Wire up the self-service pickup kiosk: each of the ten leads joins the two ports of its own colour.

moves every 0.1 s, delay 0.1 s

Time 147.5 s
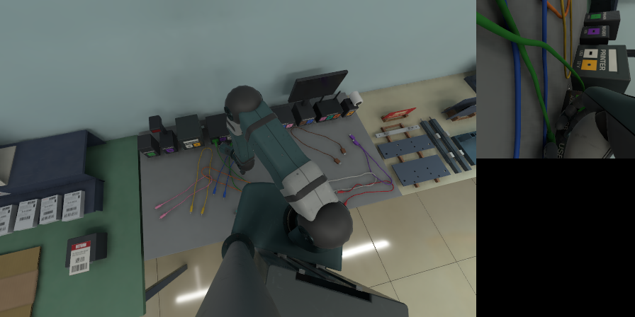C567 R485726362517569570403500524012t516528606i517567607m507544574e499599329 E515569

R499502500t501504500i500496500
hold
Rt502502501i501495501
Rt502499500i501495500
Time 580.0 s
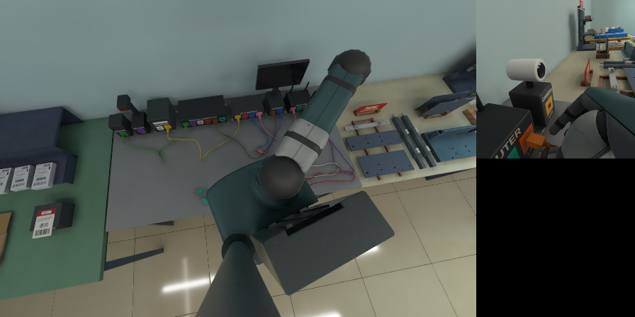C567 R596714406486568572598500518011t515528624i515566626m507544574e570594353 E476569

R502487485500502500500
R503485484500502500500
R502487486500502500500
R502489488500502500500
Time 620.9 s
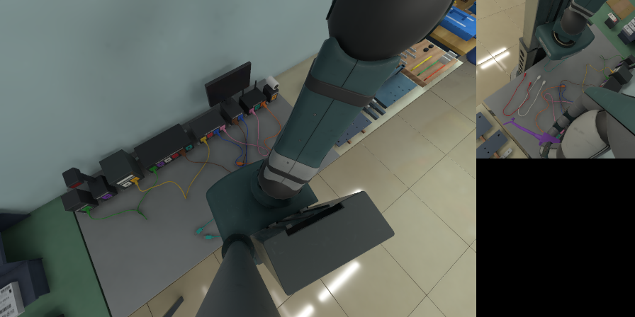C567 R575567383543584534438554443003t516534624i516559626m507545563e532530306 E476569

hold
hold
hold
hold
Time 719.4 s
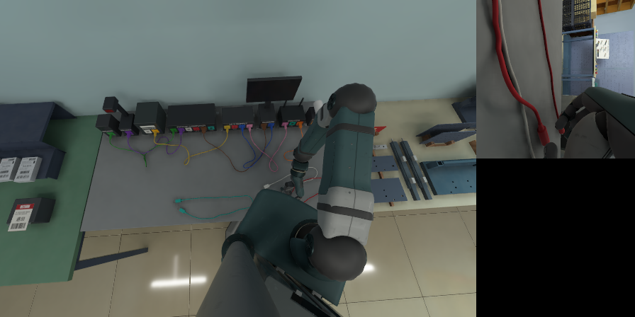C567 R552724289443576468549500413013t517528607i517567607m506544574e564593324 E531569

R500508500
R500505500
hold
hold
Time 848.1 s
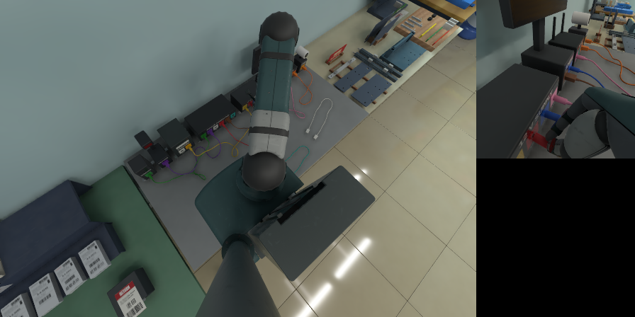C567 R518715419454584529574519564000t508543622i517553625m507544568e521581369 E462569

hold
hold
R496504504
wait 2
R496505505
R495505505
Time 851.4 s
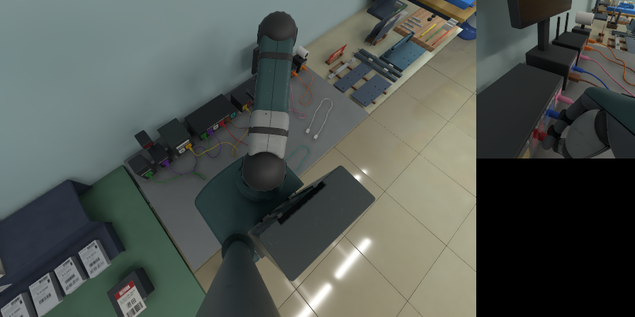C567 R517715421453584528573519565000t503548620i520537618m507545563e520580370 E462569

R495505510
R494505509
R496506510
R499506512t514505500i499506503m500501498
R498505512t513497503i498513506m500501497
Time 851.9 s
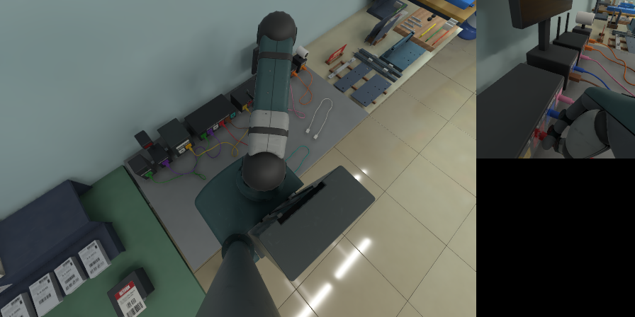C567 R516715420453584528573519565000t503549619i520537618m507545563e520580370 E462569

R496506510t513500503i497511505m500500501
R494506508t514509499i499498499m500499503
Rt515516495i501490495
Ri502490495
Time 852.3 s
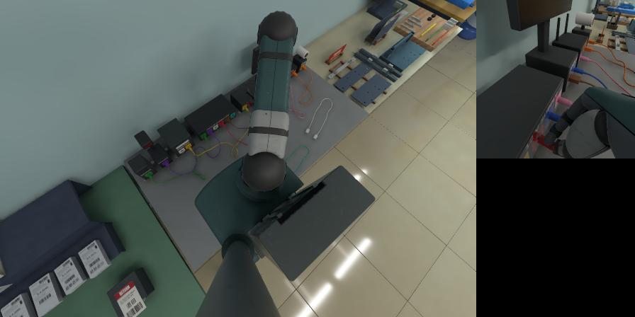C567 R517714421453584528573519565000t501546621i518546622m507545562e520580370 E462569

Rt515513496m500499500
R497506509i500499499m500500499
R500506505502501500500
R502506501t513512496i500501501
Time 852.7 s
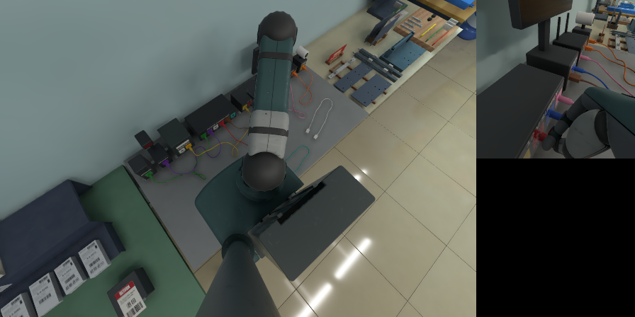C567 R517715421453584528573519565000t502549620i520536617m507545563e520580370 E462569

R502505502501501500500t511506498i499507503m500500502
Rt508493502i498516506m500498507
Rt506485503i497523507m500500508
Rt507484504i497521506m500498508
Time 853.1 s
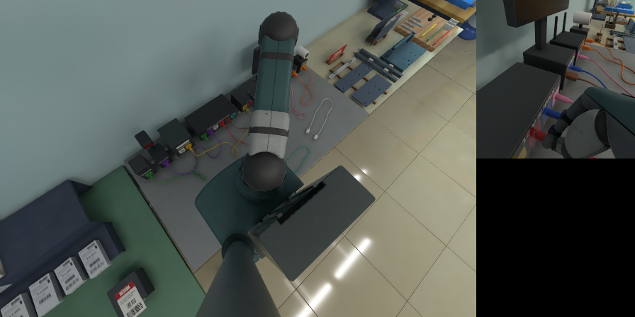C567 R518715419454584529574519564000t507548620i520539618m507545564e521581369 E462569

Rt508483504i497517505m499500505
Rt507492502i496519506m499500503
Rt503498500i496522506m500500502
Rt500502500i495525506
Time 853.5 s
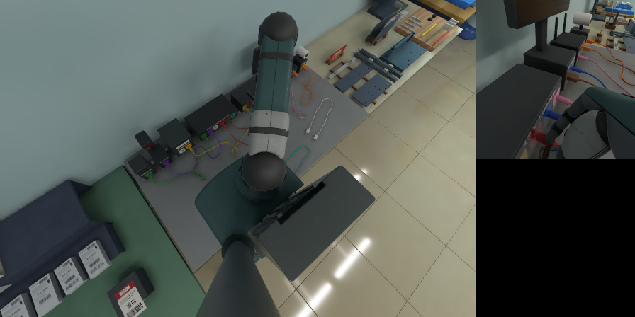C567 R518715420454584529574518565000t514531624i518547620m506544573e521581369 E462569

Ri495528507
Ri494530507
R503502502500501500500i494532506
R504500501i494534506
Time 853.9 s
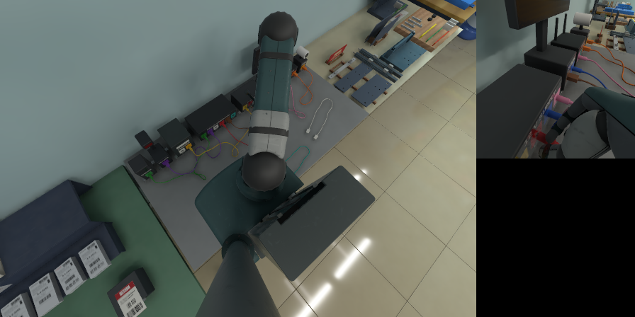C567 R518715420454584529574518565000t515532624i517549621m506543575e521580370 E462569

R507497500500502500500i494536505
R507494498i496524502
R508486495500502500500i500494499
R511482493501503500500i501490499
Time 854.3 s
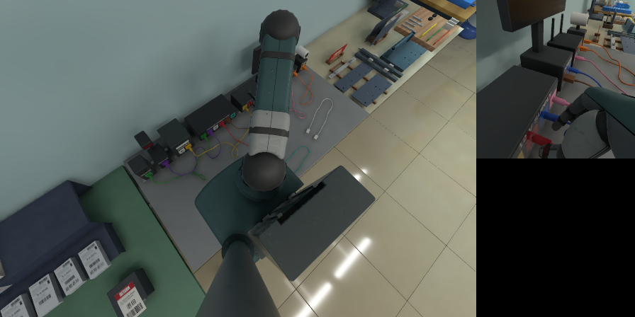C567 R519714418454583530575519563013t515532624i513576627m506543575e521579367 E462569

R511484493i502485498
R510485493500502500500i501489499
R508487493500502500500
R507489493500502500500
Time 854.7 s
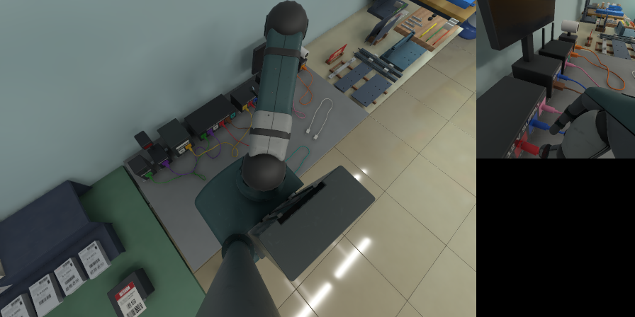C567 R523706416455583532577518561007t515532624i515565626m507543575e524572364 E462569

R504494496i500499499
hold
hold
hold
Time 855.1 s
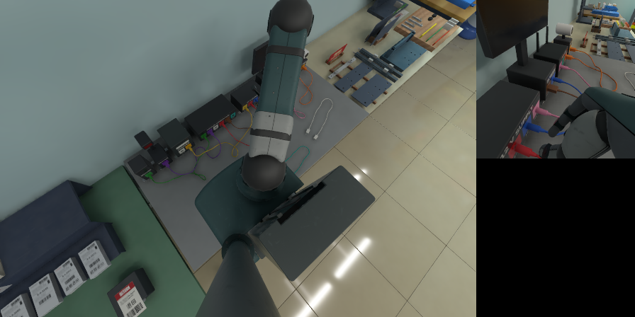C567 R525703414455583533578518560005t515532624i515561625m506543575e525569363 E462569

R499505500501500500500t501498500i500502500
R498511500502500500500
R496515500503499500500t500498500
R496517501504499500500
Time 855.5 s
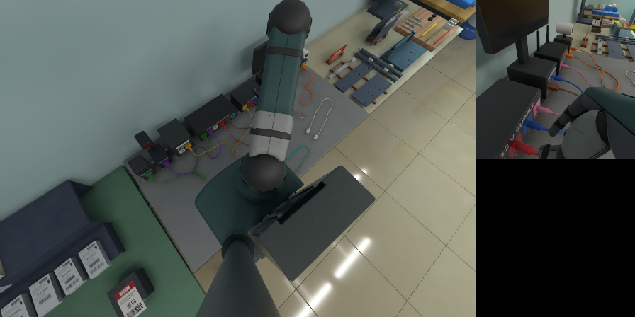C567 R525706414455583534578517560007t515531624i516563625m506543575e525571364 E462569

R495518502504499500500
R494519503503499500500
R493516504
R494512504501499500500
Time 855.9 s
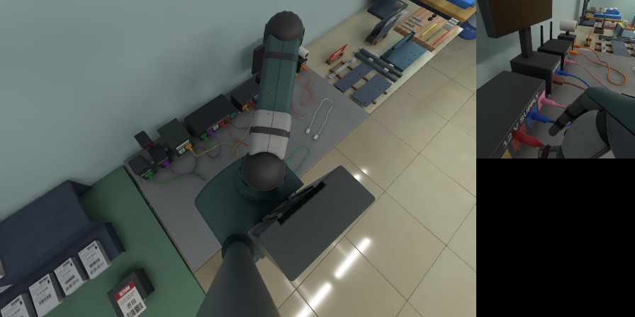C567 R522714415455581537577514562008t515530624i516563625m506543575e524580368 E462569

R496509504500499500500
R497507503500499500500
R498504502
R499501501
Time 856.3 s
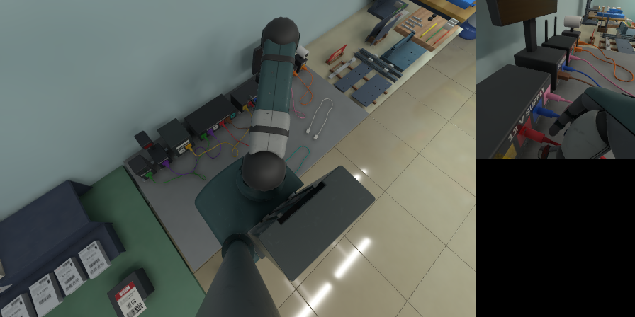C567 R521717416455581537577514563008t515530624i516563625m506543575e523584370 E462569

hold
Rt500505500i500497500
hold
Rt500505500i500496500
Rt500505500i500496500
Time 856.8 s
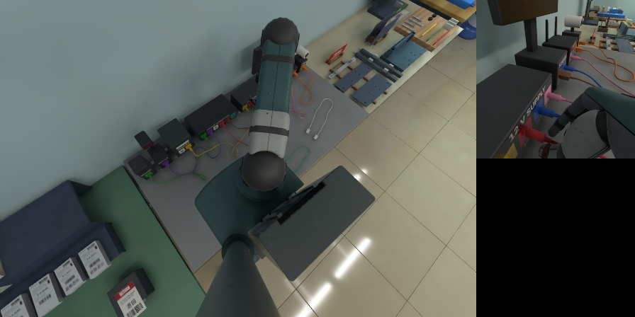C567 R520717417455581537576514563004t515533624i516561625m506543575e523585370 E462569

Rt500504500i500496500
Rt500505500i501496500
Rt500499500i501496500
Rt500499500i500496500
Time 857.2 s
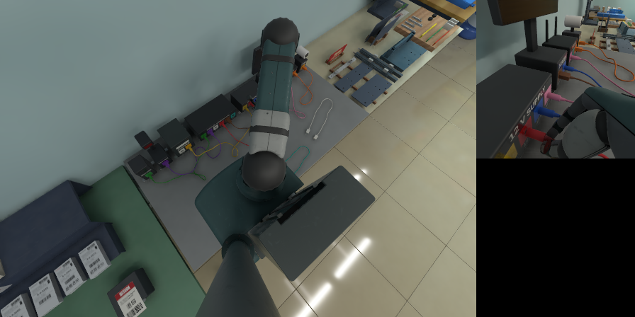C567 R520717417455581537576514563000t515538625i516557625m506543575e523585370 E462569

Rt500505498i500497499m500500499
Rt501514496i501492497m500500497
Rt501515496i502490496
Rm500500497
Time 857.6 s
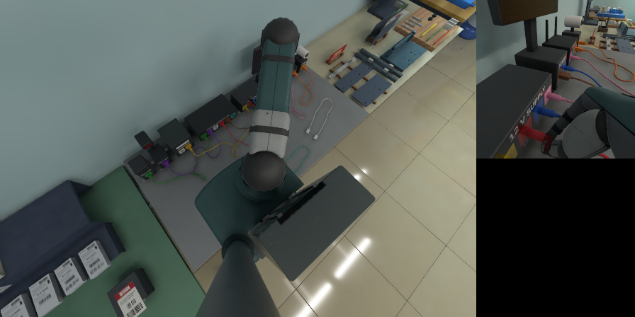C567 R520717417455581537576514563000t515539624i516555625m506543573e523585370 E462569

R500500500m500500497
Ri502490496m500500497
Rm500500497
Rm500500497
R497499503500499500500
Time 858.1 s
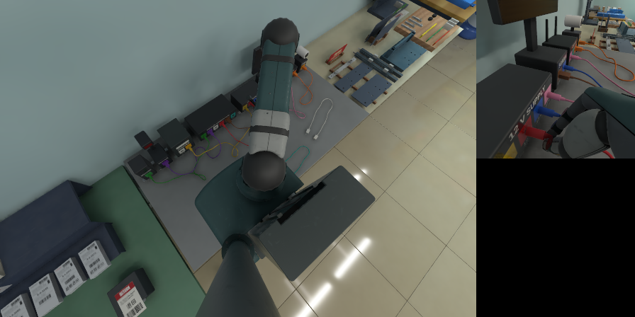C567 R520717417455581537576514563000t515542624i517553625m507544568e523585370 E462569

R495500506m500500497
R494500508500498500500t502511496i501489496m500500497
R493500509t503513495i502487495
R494499509t504514494i503485494m500501498
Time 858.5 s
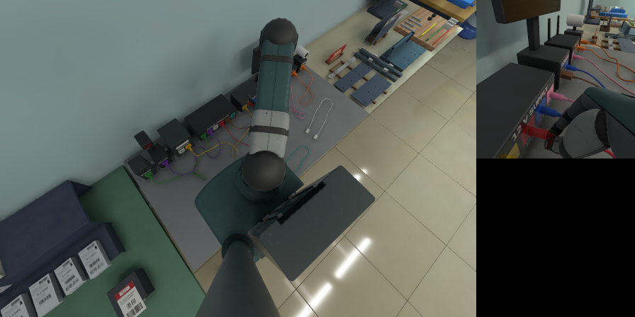C567 R519718418454581536576515564000t513545623i517553625m507544565e522585371 E462569

R496497507501499500500t505516493i504482492
Rt507517492i502479489m500501499
Rt508519491i503477488
R499497502t509518492
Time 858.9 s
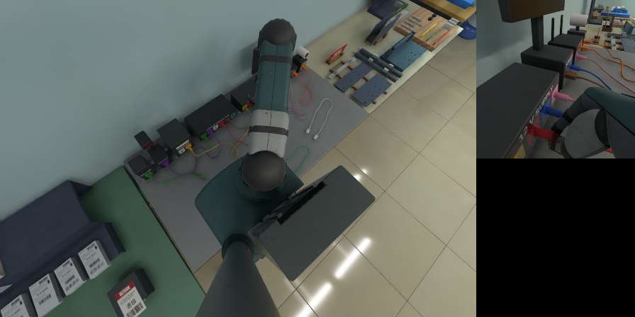C567 R518718419454581535575515564000t508547621i517552625m507545563e521586370 E462569

R501497500501500500500t508509496i502486493m500500502
R503497498t507493501i500501499m500499507
R505496495500501500500t506482503i499512501m500499506
R507496491500501500500t506481503i498513501m500499508
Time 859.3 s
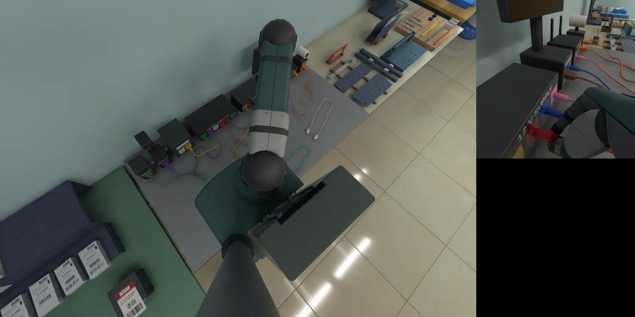C567 R519718418454581536576514564000t510543622i517554624m507544567e522586370 E462569

R505498493500501500500t505486502
R502500496
Rt500499500m499500502
Rt499501500
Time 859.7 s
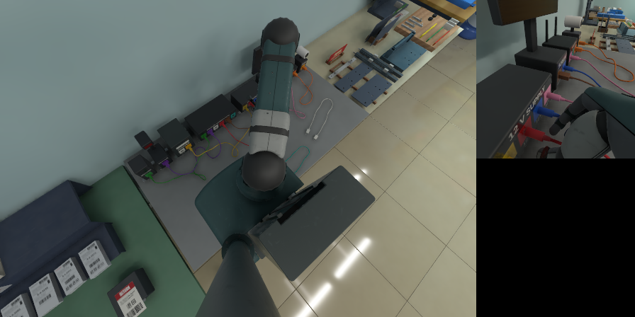C567 R521717416455581537576514563013t516527624i515565625m507543574e523585370 E462569

R502497498
R504493497500501500500t500501500
R505490496
R506487495500502500500
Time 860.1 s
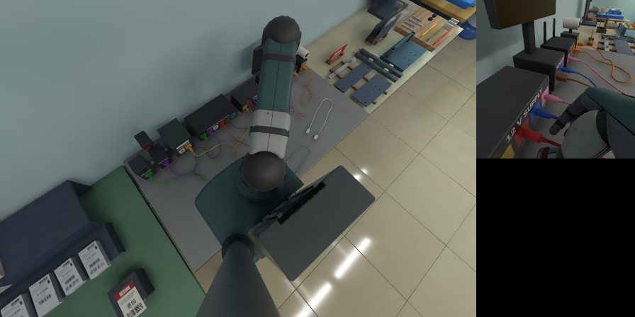C567 R522715416455581537577514562012t515528624i515565625m506543575e523583369 E462569

R508483493500502500500
R510479491500503500500
R510477491
R509478491500502500500
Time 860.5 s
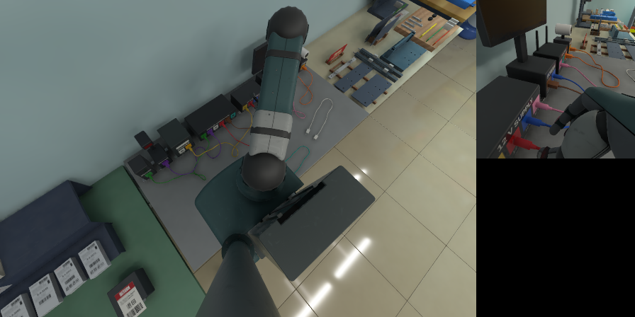C567 R525708413456581539579514560012t515528624i515565625m506543575e525577366 E462569

R507481492500502500500
R506485493500502500500
R504491496
hold
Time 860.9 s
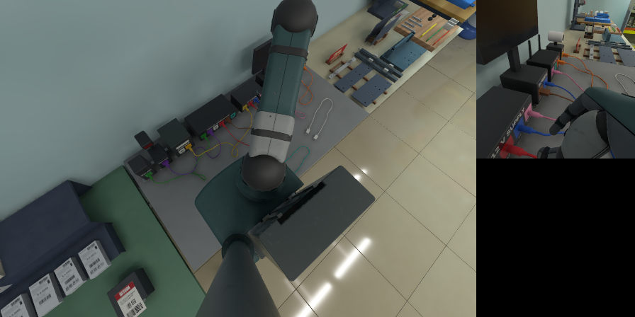C567 R528701410458581540581514558012t515528624i515565625m506543575e527569362 E462569

hold
hold
Rt500499500i500502501
Rt500491502i500512503
Rt499477502i499526502
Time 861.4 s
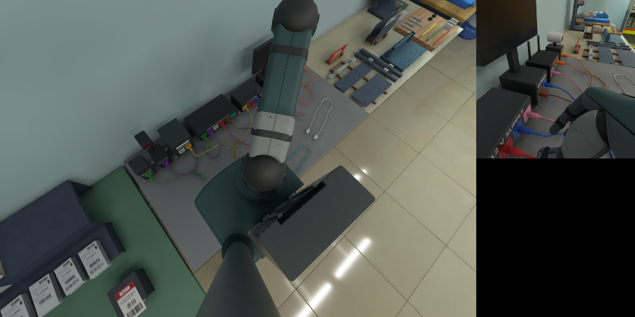C567 R528700409458581540581514558013t515527625i515567626m506543575e527568361 E462569

Rt500469500i500530499
Rt501470497i501527496
Rt501481496
hold
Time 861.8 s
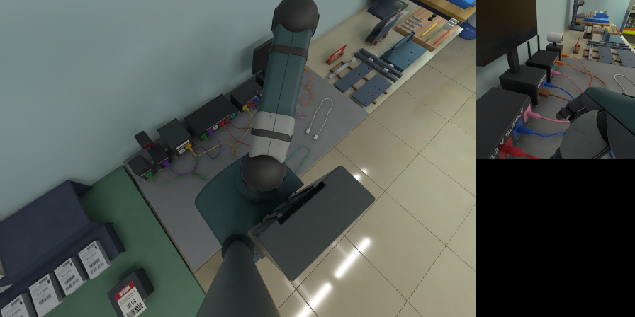C567 R528700409458581540581514558064t515494625i515601625m506543575e527568361 E462569

hold
hold
hold
R498508501501500501500t500506501i500496501
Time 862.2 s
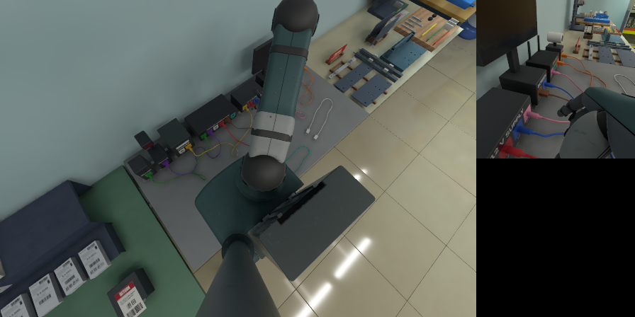C567 R528700409458581540581514558070t515488623i516604624m506543575e527568361 E462569

R495516502503500501500t500516501i500487501
R494520502504500501500t500517497
R495518502504500501500t500514492i500492498
R497511501t500513483i499491488
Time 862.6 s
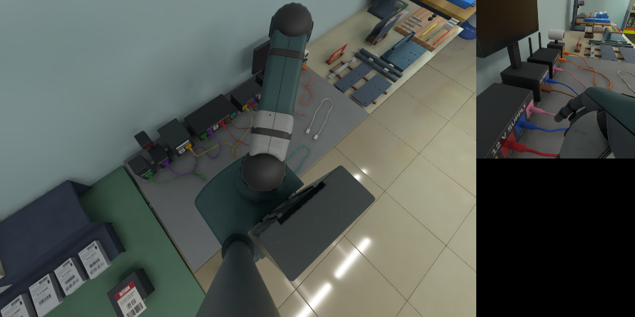C567 R526706410457579543581512558047t515505622i516591626m506543575e527574365 E462569

Rt500509486i500488482
Rt501511491i501490485
Rt501511497i501491493
Rt501512499i501490499
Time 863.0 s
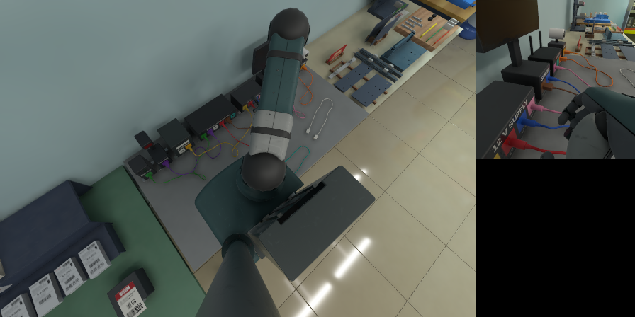C567 R526708411457578544581512558026t516519607i516577608m506543575e526578367 E462569

Rt501509500i502488500
Ri501495500
Ri501495500
Rt500497500
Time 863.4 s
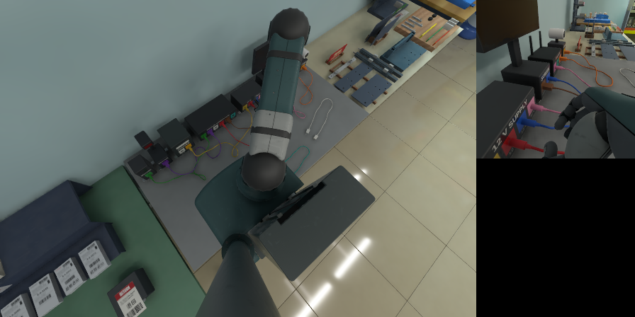C567 R526708411457578544581512558010t518529607i518566608m506543575e526578366 E462569

Rt500499499
Rt500501499i500499499
Rt500502499i500496498m500500499
Rt499500500i500499499
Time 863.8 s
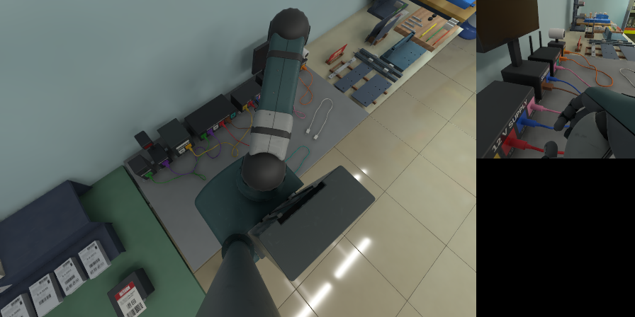C567 R526708411457578544581512558009t518529606i518563608m506543575e526578366 E462569

R499502501501500500500t500500501i500499500
R497505503502499500500t500502500i500498500
R494509506503499500500t501508497i501493497m501500498
R493512509505498500500t500502499i500499500m500500501
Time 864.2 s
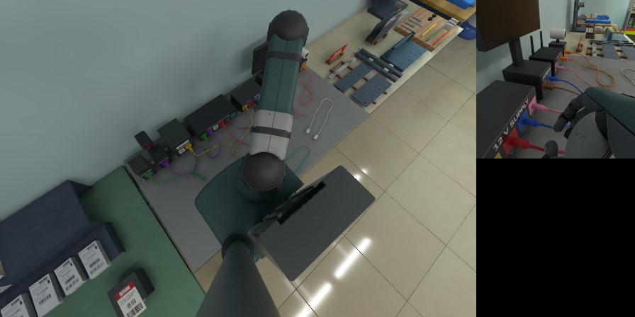C567 R525710411457578545580511559006t517531606i518561607m506543573e526579367 E462569

R492514510505498499500t500504499i500497499m500500499
R491516510505498499500t500499502i500503502m500501502
R490516510504498500500i500502501
R491513509502498500500t500498501
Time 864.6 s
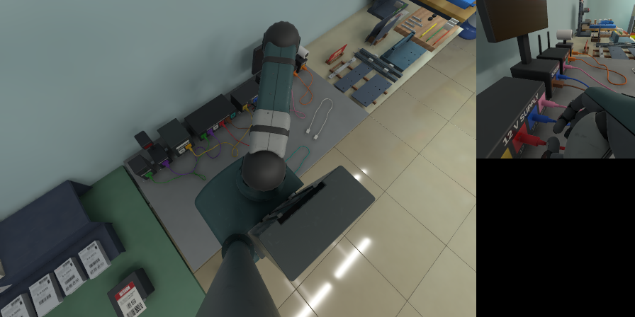C567 R522716416456575549579506562002t518534606i519560607m506543573e524587371 E462569

R494509507
R495508505500499500500
R496506504
hold
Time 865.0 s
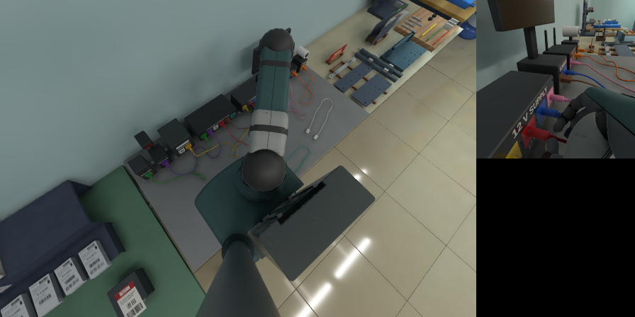C567 R519720418455574549577505563004t518533606i518561608m506544574e522593372 E462569

R499501501
R500501501500500500500t500502500i500498501
Rt500505500i500496501
Ri500495500
R499500500t500499500i500495500
